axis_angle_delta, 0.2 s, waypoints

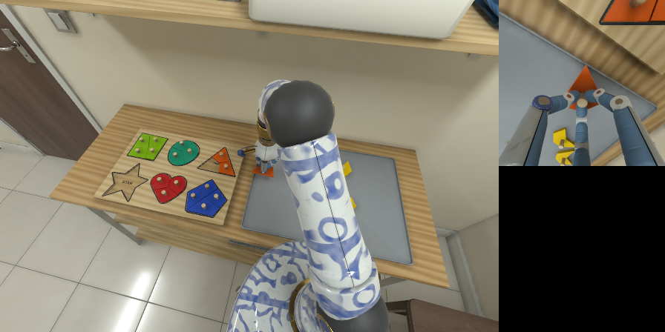R 491 200 835, -1 0 -100, 100 -1 -1, 8, tips 0 -12 146, 11 6 146, -10 6 146. Base. Camera 11 165 1526, 56 11 -82, 20 -98 0

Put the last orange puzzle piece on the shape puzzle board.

position: 0.0 0.0 0.0; rotation: 0.02 -0.05 1.00 0.1; gripper: 0.0; thumb: 0.0 0.7 -0.3; index: -0.8 -0.5 -0.4; middle: 1.0 -0.6 -0.6
base: 0.0 1.3 0.0
